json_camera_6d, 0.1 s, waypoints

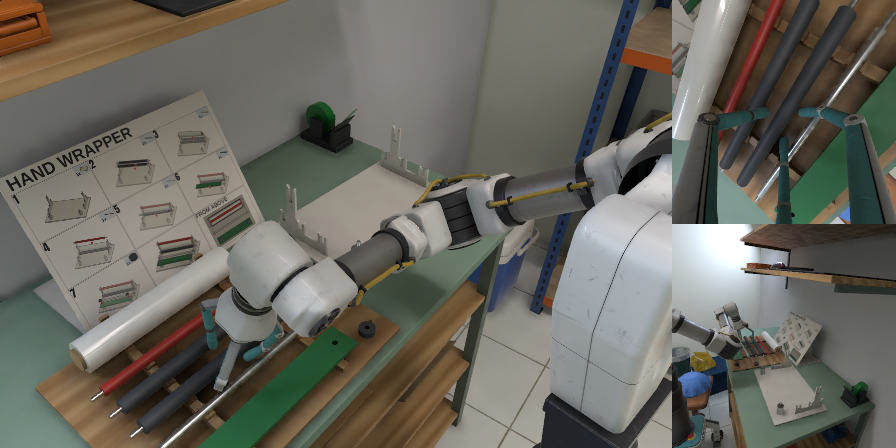R -169 211 917, -31 58 76, 71 67 -22, 52, tips 0 -32 200, 28 16 200, -28 16 200. Base. Camera 1616, 1 -79 -62
{"arm": {"position": [-0.169, 0.211, 0.917], "rotation": [0.630, -0.475, 0.614, 0.714, 0.666, -0.217], "gripper": 0.052, "thumb": [0.000, -0.032, 0.200], "index": [0.028, 0.016, 0.200], "middle": [-0.028, 0.016, 0.200]}, "base": [0.000, 0.000, 0.000]}

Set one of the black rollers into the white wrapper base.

{"arm": {"position": [-0.171, 0.216, 0.923], "rotation": [0.636, -0.471, 0.611, 0.709, 0.670, -0.221], "gripper": 0.052, "thumb": [0.000, -0.032, 0.200], "index": [0.028, 0.016, 0.200], "middle": [-0.028, 0.016, 0.200]}, "base": [0.000, 0.000, 0.000]}
